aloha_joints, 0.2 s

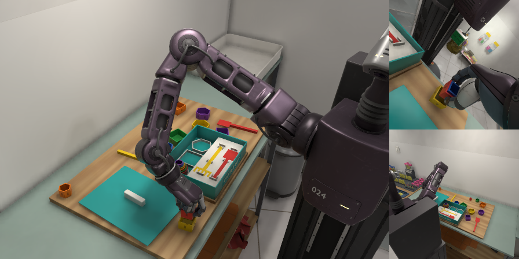R joints -26 124 -12 118 -25 52 57, 291 -285 86, 0 1 -100, -40 92 1, 28, tips 12 19 104, 20 59 106, 5 59 105, -9 36 47, -18 35 43. Torso joints 604. Base. Camera 745 107 773, -62 -53 -58, -67 74 5
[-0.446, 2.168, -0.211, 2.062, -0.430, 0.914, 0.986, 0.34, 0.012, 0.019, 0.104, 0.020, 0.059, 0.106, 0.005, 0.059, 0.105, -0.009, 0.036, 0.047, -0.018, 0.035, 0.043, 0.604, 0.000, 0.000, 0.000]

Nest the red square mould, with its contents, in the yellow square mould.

[-0.462, 2.164, -0.208, 2.063, -0.440, 0.897, 0.984, 0.16, 0.014, 0.031, 0.102, 0.019, 0.052, 0.104, 0.005, 0.055, 0.104, -0.009, 0.036, 0.047, -0.018, 0.035, 0.043, 0.604, 0.000, 0.000, 0.000]
